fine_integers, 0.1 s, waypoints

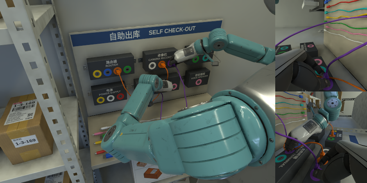R 598 -49 280, 75 -2 -66, 5 100 2, 1, tips 16 37 124, 16 61 125, 7 45 63. L 605 13 136, 74 -11 -67, 14 99 -2, 2, tips 16 -34 125, 16 -58 127, 7 -45 63. Base. Camera -62 400 625, 78 -30 -54, -38 -93 -2
59846,-4942,27996,706,22951,-5,107,1594,3695,12365,1609,6056,12539,695,4549,6288,60456,1319,13650,1479,22961,-908,242,1593,-3406,12475,1644,-5762,12654,663,-4534,6318,0,0,0

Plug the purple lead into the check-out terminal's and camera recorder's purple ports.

61350,-5511,27705,800,22892,-101,0,1904,7304,10394,2340,2265,10350,693,4548,6300,61728,1375,13531,1429,22901,-865,0,2054,-7603,10204,2473,-1626,10130,658,-4452,6274,72,-13,-9
